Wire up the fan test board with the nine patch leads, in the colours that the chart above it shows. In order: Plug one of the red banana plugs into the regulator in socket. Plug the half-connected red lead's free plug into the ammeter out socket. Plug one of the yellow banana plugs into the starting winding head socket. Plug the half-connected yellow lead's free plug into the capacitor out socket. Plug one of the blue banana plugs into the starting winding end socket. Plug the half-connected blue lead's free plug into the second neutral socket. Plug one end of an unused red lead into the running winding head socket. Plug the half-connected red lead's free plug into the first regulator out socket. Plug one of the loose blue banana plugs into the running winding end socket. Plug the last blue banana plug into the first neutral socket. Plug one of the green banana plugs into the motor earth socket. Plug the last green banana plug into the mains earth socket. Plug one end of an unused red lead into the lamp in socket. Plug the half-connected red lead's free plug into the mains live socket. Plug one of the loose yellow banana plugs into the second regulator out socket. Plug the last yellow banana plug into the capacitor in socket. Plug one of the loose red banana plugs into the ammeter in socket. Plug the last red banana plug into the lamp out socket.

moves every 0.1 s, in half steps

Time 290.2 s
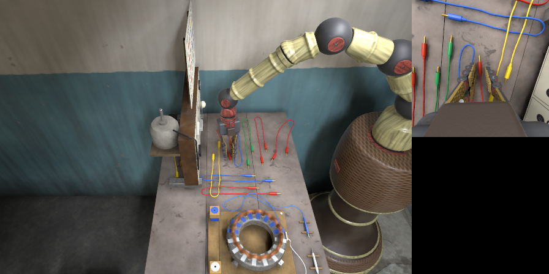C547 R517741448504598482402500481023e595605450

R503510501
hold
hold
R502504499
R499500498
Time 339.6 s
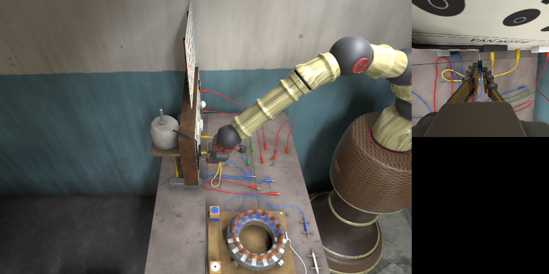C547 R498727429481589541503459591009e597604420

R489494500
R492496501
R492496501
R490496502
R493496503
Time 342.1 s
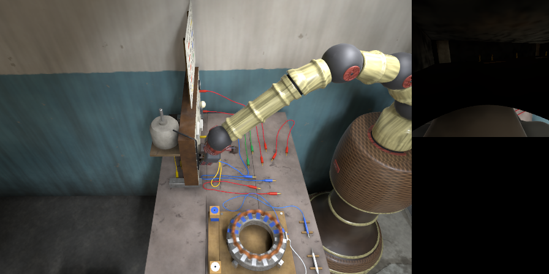C547 R491727429482589542503458591023e593609419

hold
hold
hold
hold
R512482497
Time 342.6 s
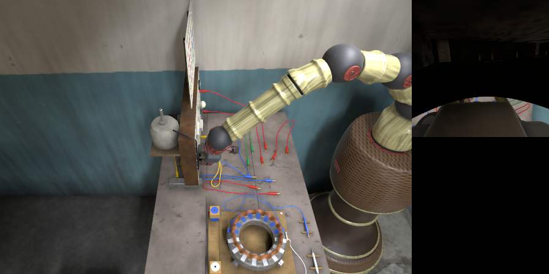C547 R491727429482589542503458591022e593609419

R527468498498504501500
R545460527492526501500
R562468568486550502500
R565482605482568503500
R564494621481576506500
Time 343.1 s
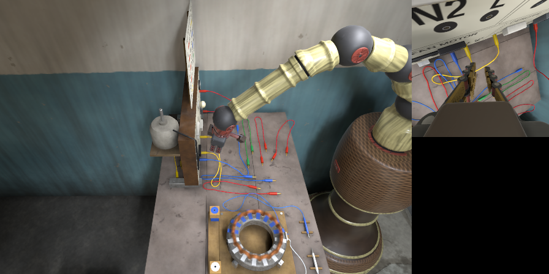C547 R505720444495593537539468586022e598600427

R565500623481578508500
R565502616483578511500
R562504611484576515500
R561506607487576516500
R559508603490576519500
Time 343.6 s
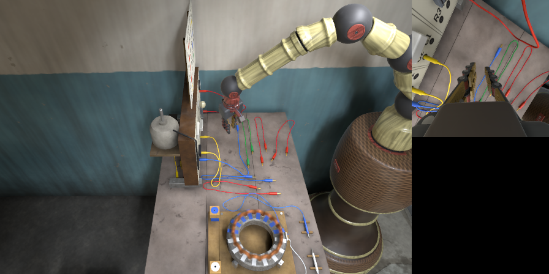C547 R521722474504597523590487541022e604594446

R557514598493574520500
R551538583494564517500
R541560563497552514500
R523562536501530508500
R508546510
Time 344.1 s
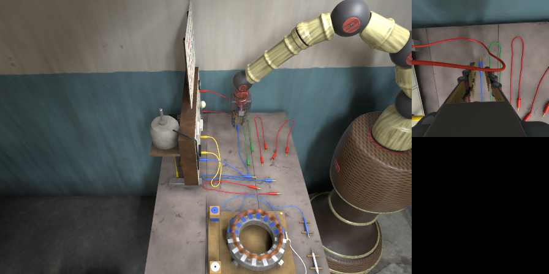C547 R531734491501598518600500497022e607595458

R501522497
hold
hold
hold
hold
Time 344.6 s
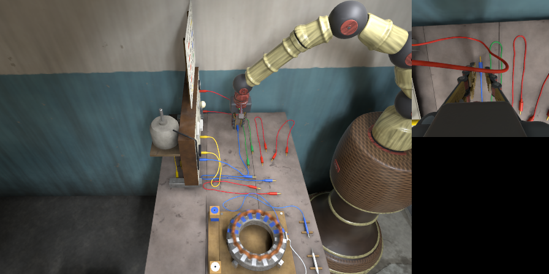C547 R531736490501598519600500497022e606596458

R499498498
R500498496
hold
hold
hold
R504500498
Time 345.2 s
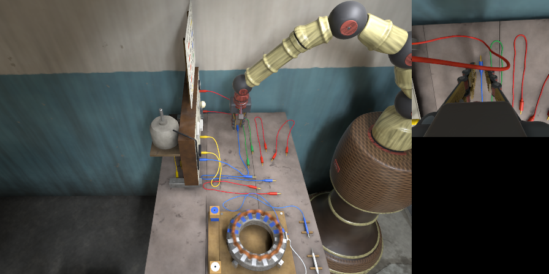C547 R531737490501598519600500498022e606596458

R505508496
R506516493500502500500
R505520496
R504516498
R502510499
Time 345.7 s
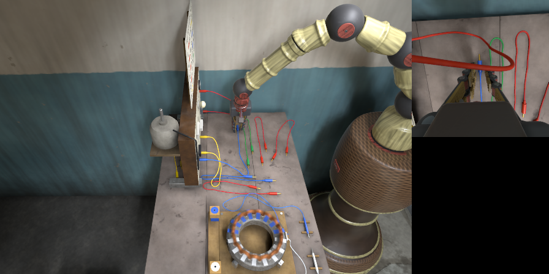C547 R531741489501598519600500497022e604599458

R502504499
hold
hold
R502500499500500500478
hold
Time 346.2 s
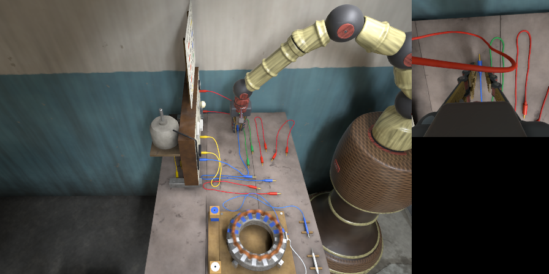C547 R531741489500598519600500497022e604599458

hold
hold
hold
hold
hold
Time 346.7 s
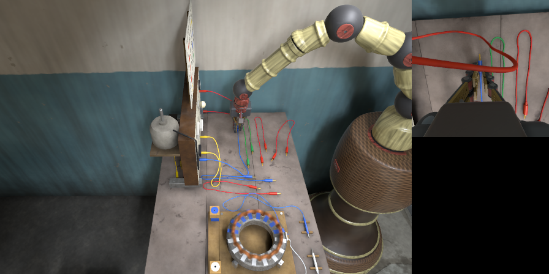C547 R531742489500598519600500497010e604599458

hold
hold
hold
hold
hold
R502478499
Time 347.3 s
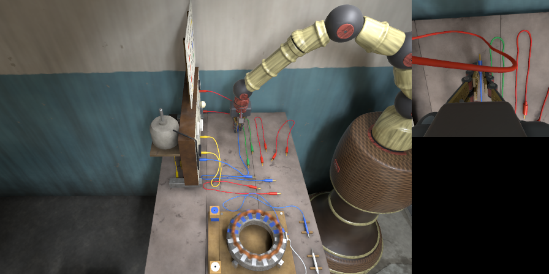C547 R531742489501598519600500497009e604599458

R498458496500496500500
R482438477500480500500
R464430454500462500500
R442436431503444501500
R429450416503432501500
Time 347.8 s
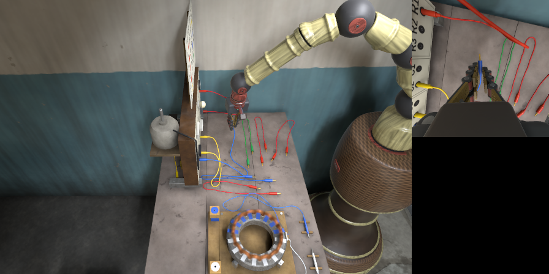C547 R522727478494598519596500529009e608593452

R431456411501426502500
R440450410500426500500
R455436410501426502500
R469426409500426500500
R489416409498428501500
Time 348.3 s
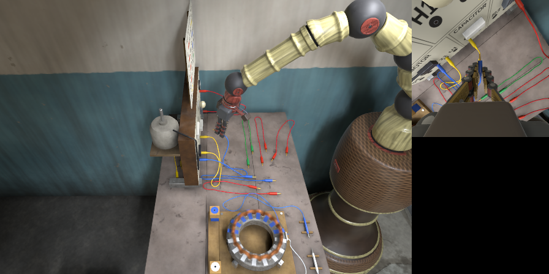C547 R508711453483598512555500583009e609588442

R502410410498430501500
R511408416500434500500
R510412423499440498500
R487440441499454498500
R462470464499470498500
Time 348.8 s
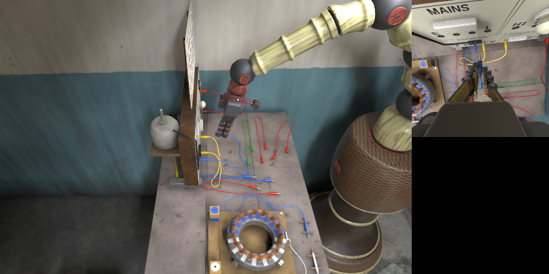C547 R508692434479598502509499600009e618579436

R453496485499486498500
R457502500
R474498504
R491494504
R499494503
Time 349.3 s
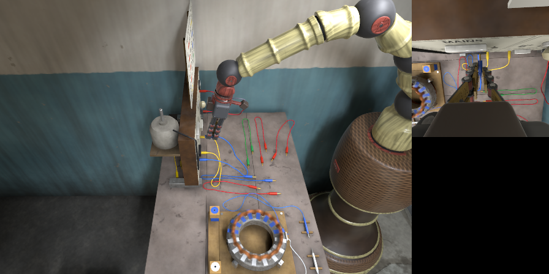C547 R498692432480598501503500600009e611584436

hold
hold
hold
hold
R504496505
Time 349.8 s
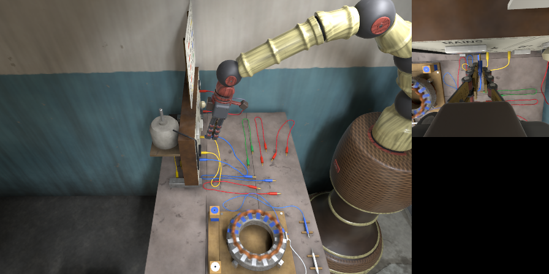C547 R498692432480598501503500600009e611584436

hold
hold
hold
R496496500499498498500
R491494499
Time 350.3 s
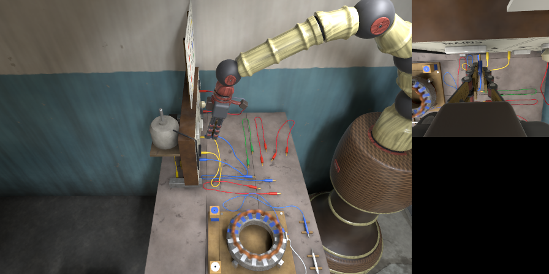C547 R498692432480598500502500600009e610585436

R489496500499498498500
R490496502
R488496503
R488496503
hold
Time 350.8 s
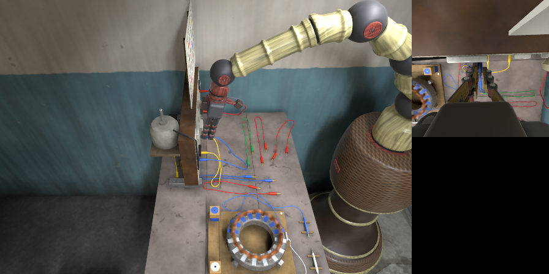C547 R494692432481598500501500600009e607588436

hold
hold
R494496502
R488494503
R482494503502500504500
R479492502500500506500
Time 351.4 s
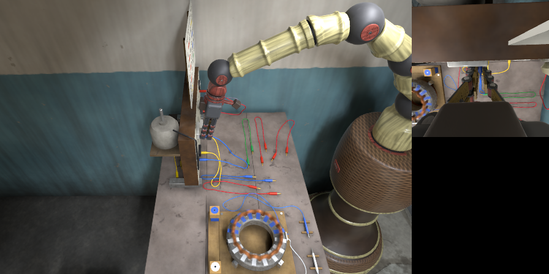C547 R492692432481598500501500600009e605589436

R479490502500500515500
R477488503500500522500
R484488502499500520500
hold
hold
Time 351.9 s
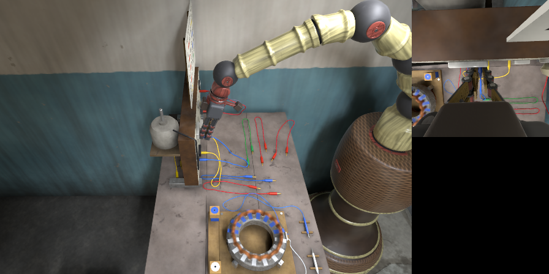C547 R491692432473596500502500600009e607588436

R484488502500500506500
R486490502500500506513
R494492502500500504500
R503496501501500502500
R503496503
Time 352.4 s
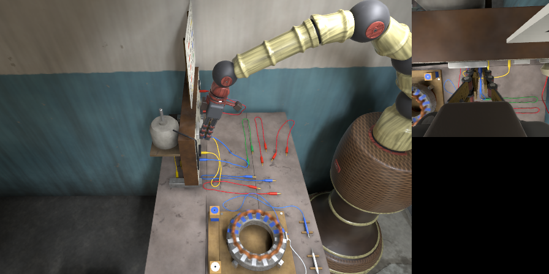C547 R491692432474597501502500600009e607587436

hold
R507496501
hold
hold
hold
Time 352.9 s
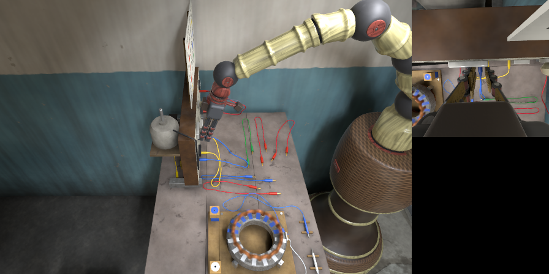C547 R491692432473596501502500600022e609586436

hold
R503494503
R514480503498498501500
R528468499500492500500
R541466490500468500500
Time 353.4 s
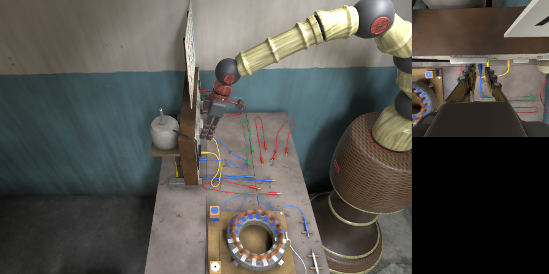C547 R493690432473596500500500600022e612584436

R552478479501440497500
R549494476501424497500
R540508475501420497500
R534514473501420497500
R534512473501420497500
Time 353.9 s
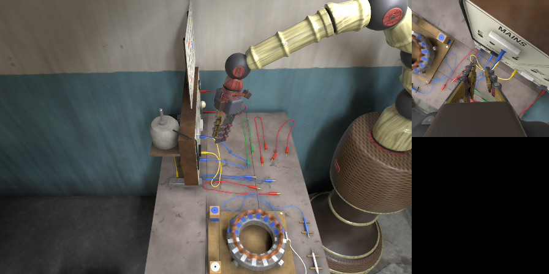C547 R505688425480597485439499579022e617580437

R537514474501420497500
R538518476502420499500
R538524476502420499500
R537526474502420499500
R538532476504420498500
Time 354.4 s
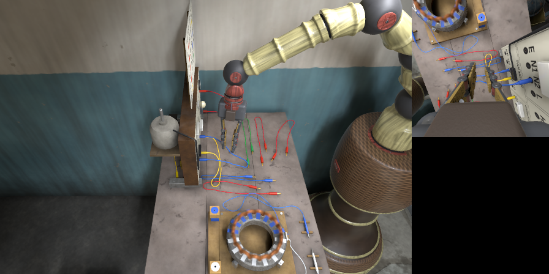C547 R513694418494597477403499524022e614583437

R538538476504420498500
R540546477502420499500
R539550480503420501500
R542556481503420501500
R544560482503420501500
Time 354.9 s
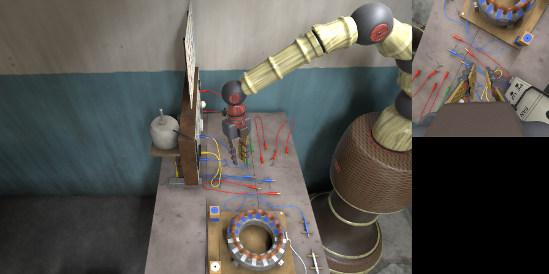C547 R523706412510598482412500452022e609588432

R544564482503420501500
R543568483501422502500
R537582485501432502500
R530592488501448502500
R519578492501470502500
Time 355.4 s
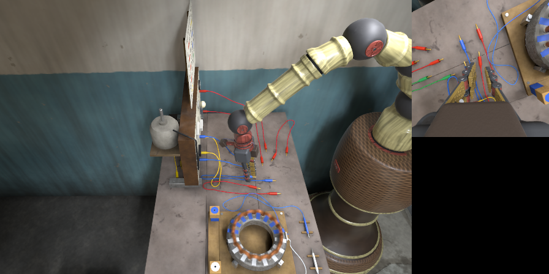C547 R534729406519598494466500406022e604596425

R506550500
R502520504
hold
hold
hold
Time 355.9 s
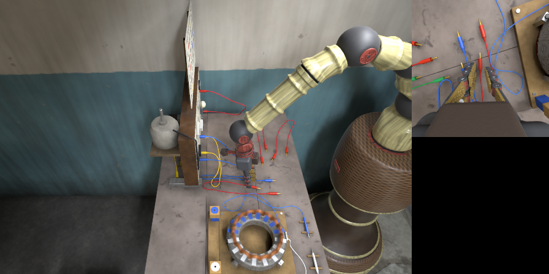C547 R535736406518598495471500404022e602600424

hold
hold
R504502500
R508508499
R509518501500502500500
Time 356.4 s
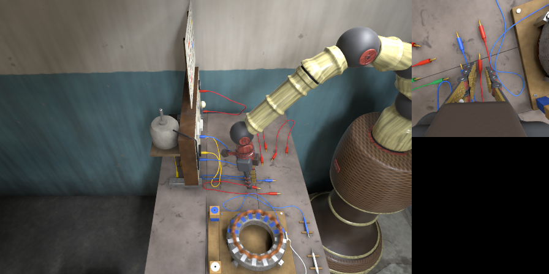C547 R535738406518598495470500404023e602600424

R507522501
R504518500
R503510501
R501504502
hold
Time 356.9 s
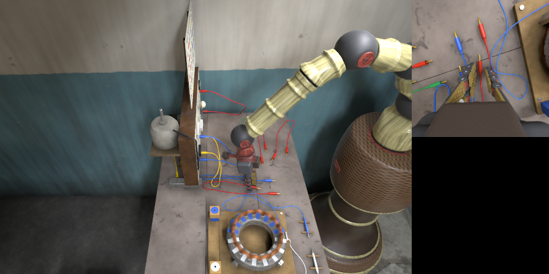C547 R536741406518598495469501405022e601602423

hold
R501502502498500501478
R501500502
hold
hold
hold
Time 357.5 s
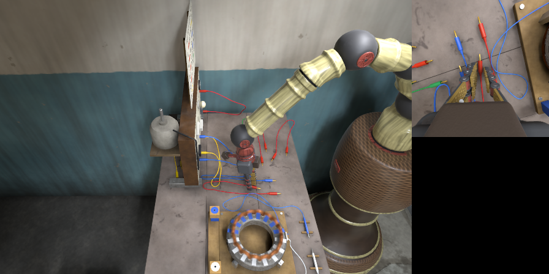C547 R536742406518598495469501405013e601602424

hold
hold
hold
hold
R505478502
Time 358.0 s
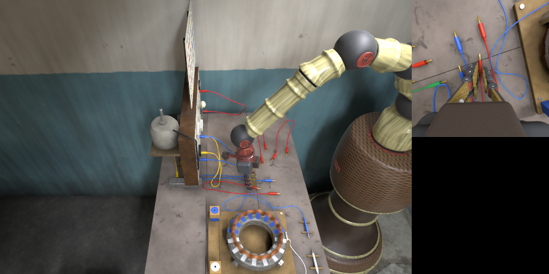C547 R536742406518598494469500405009e601602424

R509456507500504500500
R530436527500524500500
R561434549499548498500
R583442570498566501500
R588452579500576500500
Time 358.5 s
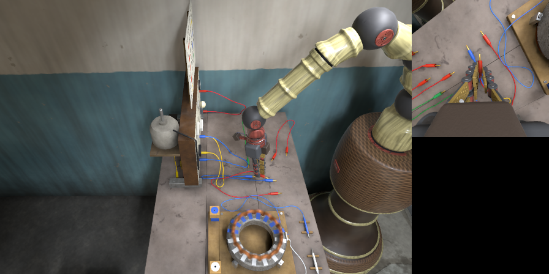C547 R547728415514598489442499419009e614588431

R579454582499580498500
R559444582498580496500
R529428581499580498500
R499412582501580497500
R469402582501576497500
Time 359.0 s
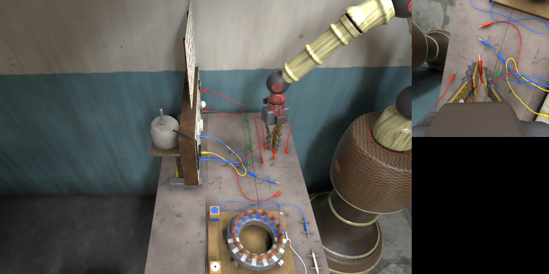C547 R559712436502598481402499480009e635573443

R447402578500574500500
R436420571500576500500
R434446566500578500500
R432484556500580500500
R433514549501582502500
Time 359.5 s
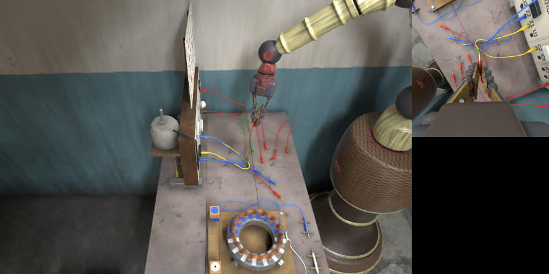C547 R543695454490598483413500549009e636571448

R435544542501582502500
R436562535501580502500
R437578530500580500500
R437586526500580500500
R436586513501576502500
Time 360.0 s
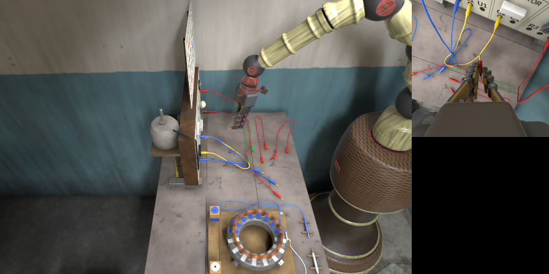C547 R525713464483598494470501595009e620581452

R435578494501566502500
R442552463501542502500
R448526437
R451508432502502504500
R450504445499500503500
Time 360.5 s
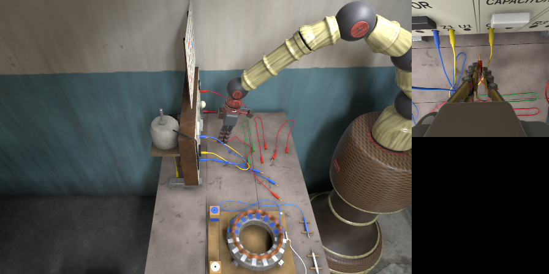C547 R509726455482598501503499600009e606593446

R450504468
R453504487
R469500498
R483496500
hold
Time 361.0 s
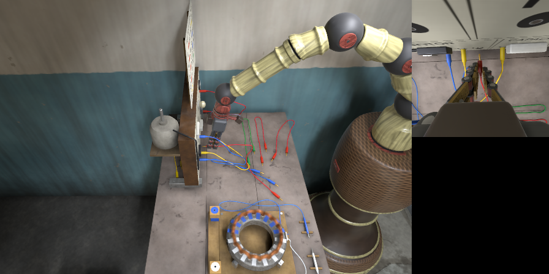C547 R499727450482598500503500600009e599599444

hold
hold
hold
hold
hold
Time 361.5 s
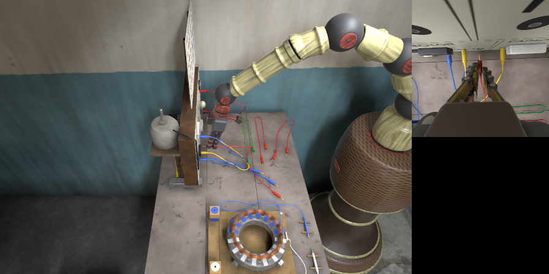C547 R499727450481598500503500600009e599599444

hold
hold
hold
hold
hold
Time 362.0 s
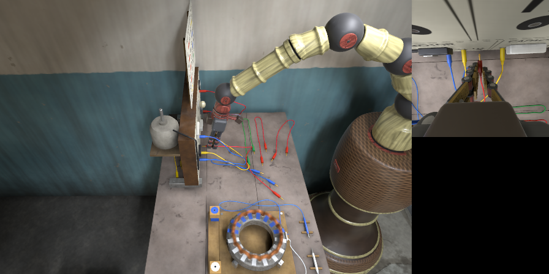C547 R499727450481598500503500600009e599599444

hold
hold
hold
hold
hold
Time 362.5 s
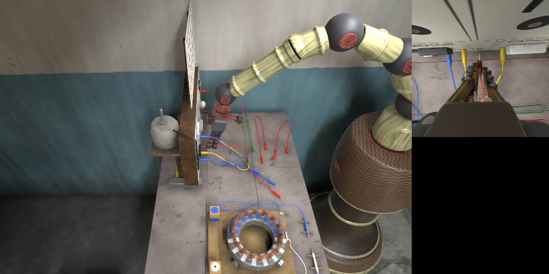C547 R499727450481598500503500600009e599599444

hold
R492496501502502499500
R485494500
R483496500
R486496502
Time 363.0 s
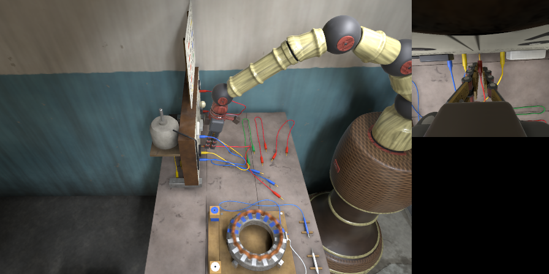C547 R496727450482598501504499600009e597601444

R493494503
hold
R501496502
hold
hold
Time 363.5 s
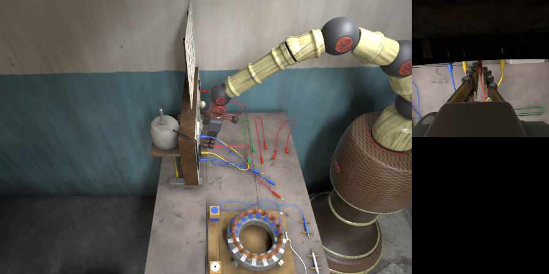C547 R495727450482598501503499600009e597602444

R494496500
R487494501
R482494503499502503500
R479492502500500506500
R479490502500500511500
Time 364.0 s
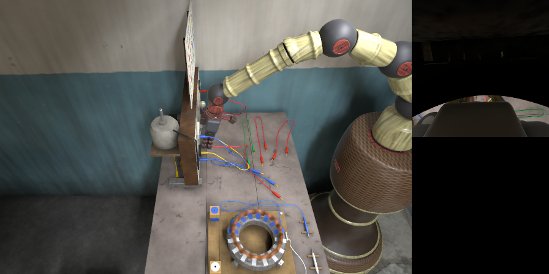C547 R492727450482598501504500600009e595604444

R479488502500500515500
R482486503
hold
hold
hold
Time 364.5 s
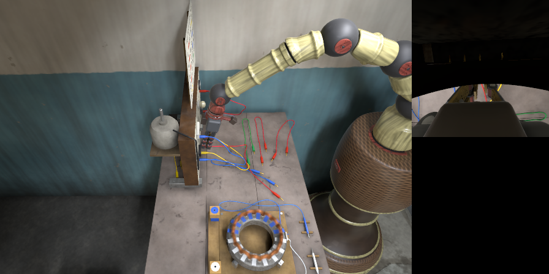C547 R492727450479598501503500600009e596603444

hold
R493492503500500504513
R501496502501500502500
hold
R503496501
